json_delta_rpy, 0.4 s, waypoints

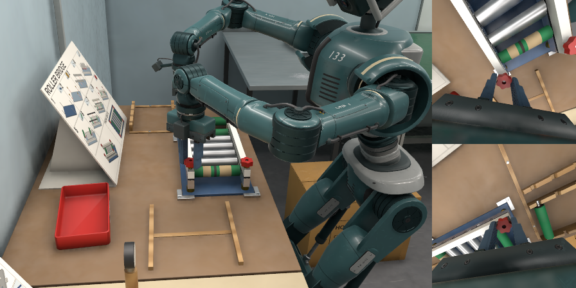R 483 -147 93, 0 0 -100, -26 -97 0, 31. L 484 144 93, 0 0 -100, -74 67 0, 31. Base. Camera 557 1135 647, -12 -88 -45, -99 12 3

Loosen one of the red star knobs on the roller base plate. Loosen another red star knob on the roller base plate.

{"right": {"position": {"x": 0.0, "y": -0.1, "z": 0.0}, "rotation": {"roll": 0.0, "pitch": 0.0, "yaw": 48.6}, "grip": 0.25}, "left": {"position": {"x": 0.0, "y": -0.1, "z": 0.0}, "rotation": {"roll": 0.0, "pitch": 0.0, "yaw": 48.5}, "grip": 0.25}, "base": {"forward": -0.2, "left": -0.1, "turn_left": 0.0}}
